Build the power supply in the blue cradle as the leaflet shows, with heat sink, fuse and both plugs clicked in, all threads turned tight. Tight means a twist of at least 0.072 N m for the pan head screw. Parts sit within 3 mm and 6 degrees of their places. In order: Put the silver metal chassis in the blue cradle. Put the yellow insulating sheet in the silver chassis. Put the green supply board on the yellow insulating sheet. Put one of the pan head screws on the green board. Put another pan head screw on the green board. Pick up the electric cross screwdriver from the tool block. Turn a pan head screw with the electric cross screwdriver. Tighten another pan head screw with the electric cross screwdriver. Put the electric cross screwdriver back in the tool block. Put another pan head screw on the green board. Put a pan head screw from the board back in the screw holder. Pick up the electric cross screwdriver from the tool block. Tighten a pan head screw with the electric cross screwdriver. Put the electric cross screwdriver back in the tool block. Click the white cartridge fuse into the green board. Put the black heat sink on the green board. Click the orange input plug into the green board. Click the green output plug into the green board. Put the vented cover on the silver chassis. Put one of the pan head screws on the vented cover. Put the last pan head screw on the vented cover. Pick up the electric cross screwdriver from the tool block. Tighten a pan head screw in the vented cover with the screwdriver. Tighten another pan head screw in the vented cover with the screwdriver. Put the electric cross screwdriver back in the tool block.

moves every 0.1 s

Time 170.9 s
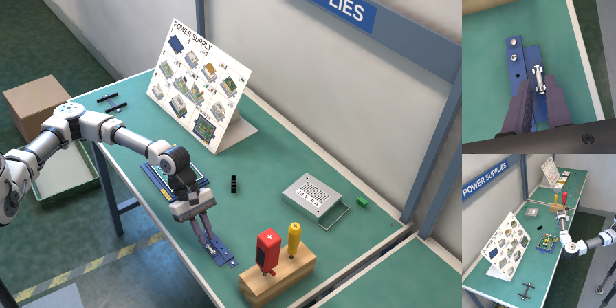C544 R486766435536579450418501443015e386725510

R507514491
R505511493
R504509495
R502505497
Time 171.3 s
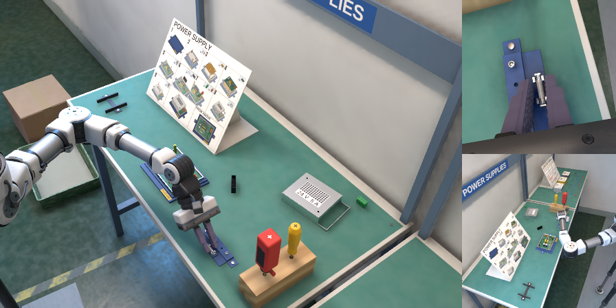C544 R488771432536579450418501443015e389727509

hold
hold
R500499500500500500485
hold
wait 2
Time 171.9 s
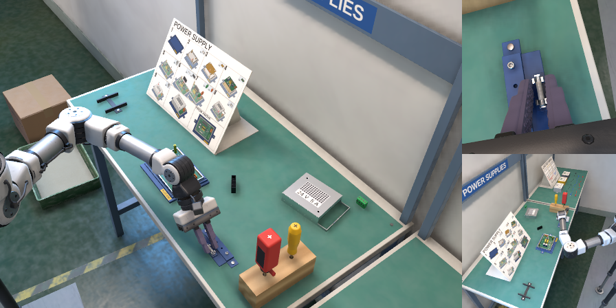C544 R488771432536579450418501442010e390727509

hold
hold
R500499500
R500494500
R500488500
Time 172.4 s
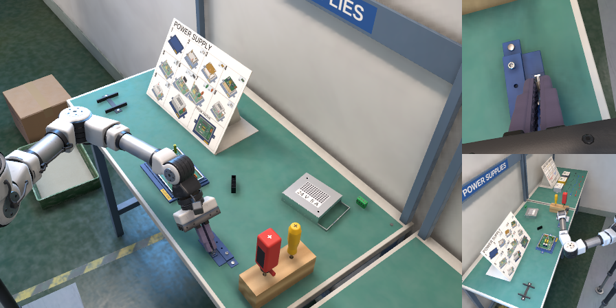C544 R488770432536579450418501442005e390727509

R500485500
R500486500
R500492500
hold
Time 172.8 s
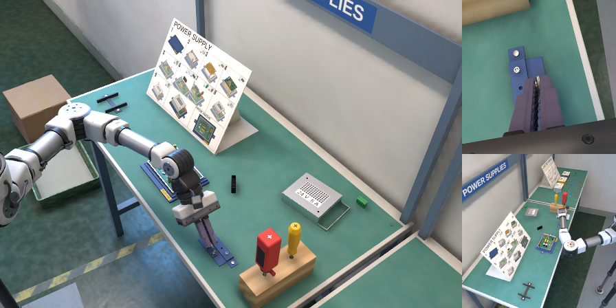C544 R488764432536579450418501442005e390724509

R500499500
hold
R500498501
R498488505
